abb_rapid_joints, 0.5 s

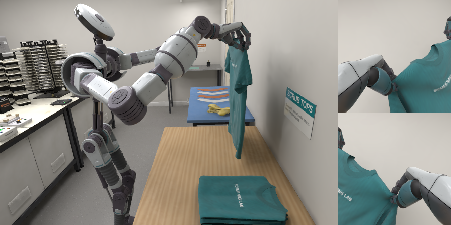R joints 85 48 -45 101 55 -53 26, 826 -199 669, 60 25 -76, 70 29 66, 0, tips 21 49 154, 31 65 156, 4 59 153. L joints 100 55 -67 102 57 -43 36, 822 198 671, 61 -26 -75, -70 28 -66, 0, tips 18 -49 153, 30 -62 155, 4 -61 154. Torso joints 558. Base. Camera 609 -1318 763, -13 93 -35, 99 11 -7
T_ROB_R: MoveAbsJ [84.6,48.0,-44.6,100.8,54.6,-52.7,25.6], vmax, fine, tool0;
T_ROB_R: g_MoveTo 0.0;
T_ROB_R: Set_thumb [21.1,48.7,153.6];
T_ROB_R: Set_index [31.0,64.5,155.6];
T_ROB_R: Set_middle [3.7,59.1,153.3];
T_ROB_L: MoveAbsJ [99.5,54.8,-66.5,101.5,57.0,-42.8,36.0], vmax, fine, tool0;
T_ROB_L: g_MoveTo 0.0;
T_ROB_L: Set_thumb [18.5,-49.5,153.2];
T_ROB_L: Set_index [30.0,-62.3,154.8];
T_ROB_L: Set_middle [4.0,-61.2,153.5];
Set_torso [557.9];
Set_base [0.0,0.0,0.0];

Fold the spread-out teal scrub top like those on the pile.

T_ROB_R: MoveAbsJ [84.0,43.4,-45.0,91.8,52.5,-45.4,20.9], vmax, fine, tool0;
T_ROB_R: g_MoveTo 0.6;
T_ROB_R: Set_thumb [26.0,85.9,135.4];
T_ROB_R: Set_index [27.8,36.7,142.3];
T_ROB_R: Set_middle [6.9,50.2,148.2];
T_ROB_L: MoveAbsJ [98.0,50.5,-67.4,92.6,55.1,-35.1,32.7], vmax, fine, tool0;
T_ROB_L: g_MoveTo 0.6;
T_ROB_L: Set_thumb [26.5,-86.7,136.0];
T_ROB_L: Set_index [27.9,-36.9,142.6];
T_ROB_L: Set_middle [7.0,-51.0,148.1];
Set_base [-0.2,0.0,0.0];
